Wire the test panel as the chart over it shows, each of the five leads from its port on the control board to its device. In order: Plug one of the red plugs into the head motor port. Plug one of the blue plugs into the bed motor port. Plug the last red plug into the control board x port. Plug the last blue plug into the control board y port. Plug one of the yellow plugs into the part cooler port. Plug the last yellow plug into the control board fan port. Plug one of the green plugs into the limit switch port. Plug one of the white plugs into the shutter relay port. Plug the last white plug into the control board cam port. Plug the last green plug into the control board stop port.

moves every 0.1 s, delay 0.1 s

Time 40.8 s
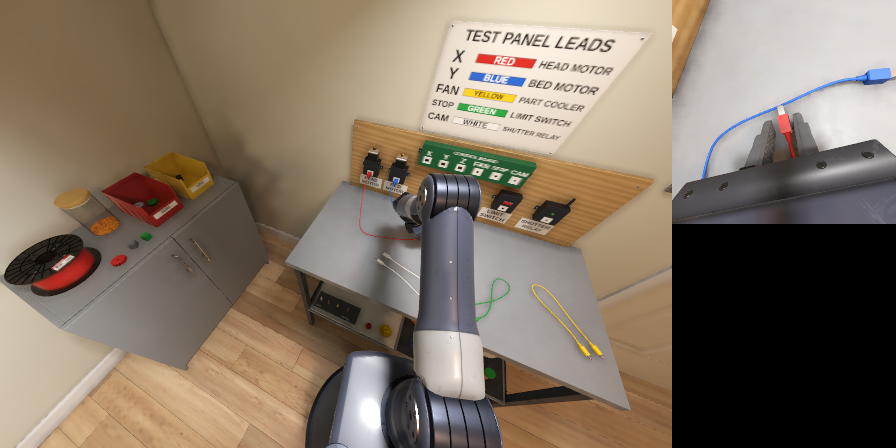C549 R596682389557582502504500400025e554574329

hold
R500499499500500500474
hold
hold
hold
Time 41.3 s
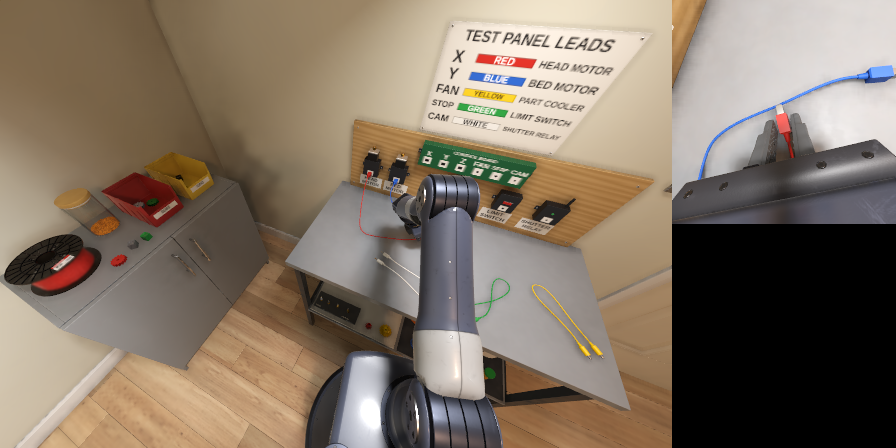C549 R595683389557582502504500400016e554574329

hold
hold
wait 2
R501485500
R500470499500500501500
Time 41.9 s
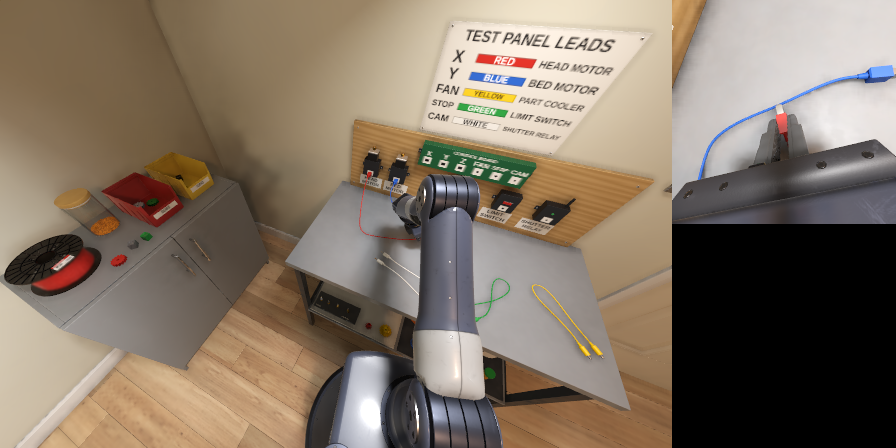C549 R595682389557582502504500400011e554574329

R497462493497500505500
R493464486494499511500
R486476480493497519500
R479490477492496526500
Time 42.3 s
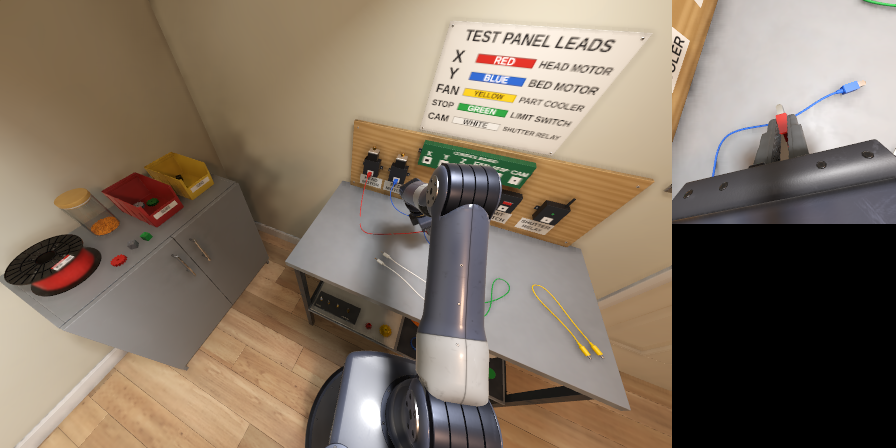C549 R593667386548588499506495400011e555564322

R474496480494494529500
R470495486497492530500
R469491492501492530500
R469488498505491529500
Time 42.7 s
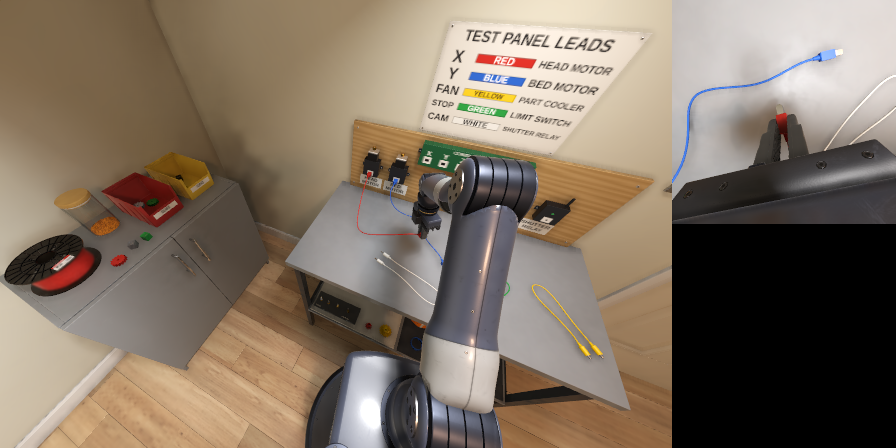C549 R581665379508600496518494402011e560557316

R470486503509491529500
R472483508512491528500
R476480513515492526500
R479477516518493524500
